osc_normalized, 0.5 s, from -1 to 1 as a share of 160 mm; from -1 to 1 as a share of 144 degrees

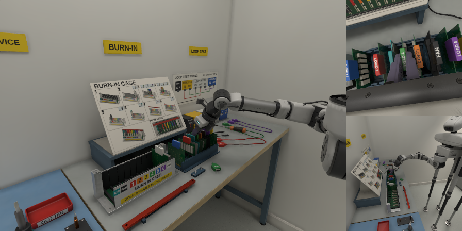R 765 -165 974, 57 -1 -82, -2 -100 0, 9. Base. Camera 272 482 1311, 67 -68 -29, -71 -70 1

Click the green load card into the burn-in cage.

[-0.002, 0.006, 0.320, 0.000, 0.000, 0.000, 0.99, 0.000, 0.000, 0.000]
